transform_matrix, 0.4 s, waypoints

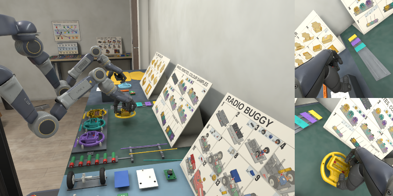R 534 23 54, 2 0 -100, 100 -3 2, 22, tips 17 21 107, 17 71 107, 6 46 62, -10 43 55, -22 42 51. L 506 333 123, 0 0 -100, -100 1 0, 24, tips 16 -20 106, 16 -74 107, 6 -44 74, -10 -40 66, -22 -39 60. Base. Camera 492 -911 473, 15 93 -34, 99 -17 -2
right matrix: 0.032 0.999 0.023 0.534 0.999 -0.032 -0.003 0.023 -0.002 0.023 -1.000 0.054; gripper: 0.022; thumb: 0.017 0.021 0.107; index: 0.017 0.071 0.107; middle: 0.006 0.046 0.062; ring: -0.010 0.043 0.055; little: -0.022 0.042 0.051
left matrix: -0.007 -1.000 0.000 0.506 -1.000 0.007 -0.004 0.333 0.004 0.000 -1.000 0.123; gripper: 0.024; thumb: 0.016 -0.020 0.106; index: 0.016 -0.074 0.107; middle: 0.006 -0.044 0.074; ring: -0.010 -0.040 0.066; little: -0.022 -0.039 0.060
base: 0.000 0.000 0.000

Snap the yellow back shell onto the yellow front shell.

right matrix: -0.010 1.000 0.016 0.467 1.000 0.010 0.001 0.123 0.001 0.016 -1.000 0.058; gripper: 0.007; thumb: 0.017 0.031 0.104; index: 0.018 0.062 0.104; ring: -0.010 0.043 0.056; little: -0.021 0.042 0.051
left matrix: -0.007 -1.000 0.000 0.506 -1.000 0.007 -0.004 0.334 0.004 0.000 -1.000 0.123; ring: -0.010 -0.040 0.065
